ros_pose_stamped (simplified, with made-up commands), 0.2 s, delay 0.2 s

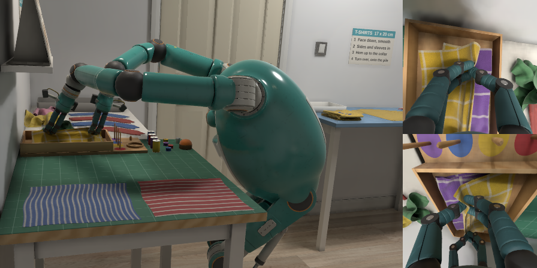R 588 36 62, 33 -6 -94, -33 93 -17, 0, tips 0 -14 143, 12 -3 144, -12 -2 145. L 734 74 67, 49 -2 -87, 31 -93 20, 0, tips 0 6 142, 12 -1 146, -12 -4 144. Base. Camera 205 1540 412, 0 -98 -22, -100 -1 6
right_pose: {position: {x: 0.5877, y: 0.0355, z: 0.0615}, orientation: {x: -0.178, y: 0.969, z: -0.060, w: 0.159}}
right_gripper: {position: 0.0000}
right_thumb: {thumb_x: 0.0000, thumb_y: -0.0144, thumb_z: 0.1431}
right_index: {index_x: 0.0115, index_y: -0.0029, index_z: 0.1444}
right_middle: {middle_x: -0.0115, middle_y: -0.0016, middle_z: 0.1445}
left_pose: {position: {x: 0.7338, y: 0.0744, z: 0.0666}, orientation: {x: 0.951, y: 0.179, z: 0.245, w: 0.057}}
left_gripper: {position: 0.0000}
left_thumb: {thumb_x: 0.0000, thumb_y: 0.0058, thumb_z: 0.1424}
left_index: {index_x: 0.0115, index_y: -0.0006, index_z: 0.1458}
left_middle: {middle_x: -0.0115, middle_y: -0.0037, middle_z: 0.1437}
base: {forward: 0.0000, left: 0.0000, turn_left: 0.000}

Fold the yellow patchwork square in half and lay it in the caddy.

right_pose: {position: {x: 0.5949, y: 0.0114, z: 0.0498}, orientation: {x: -0.178, y: 0.970, z: -0.062, w: 0.155}}
right_thumb: {thumb_x: 0.0000, thumb_y: 0.0044, thumb_z: 0.1336}
right_index: {index_x: 0.0115, index_y: -0.0172, index_z: 0.1362}
right_middle: {middle_x: -0.0115, middle_y: -0.0154, middle_z: 0.1358}
left_pose: {position: {x: 0.7415, y: 0.0520, z: 0.0527}, orientation: {x: 0.949, y: 0.185, z: 0.248, w: 0.065}}
left_thumb: {thumb_x: 0.0000, thumb_y: -0.0106, thumb_z: 0.1330}
left_index: {index_x: 0.0115, index_y: 0.0169, index_z: 0.1357}
left_middle: {middle_x: -0.0115, middle_y: 0.0079, middle_z: 0.1377}
base: {forward: -0.0001, left: -0.0001, turn_left: 0.000}
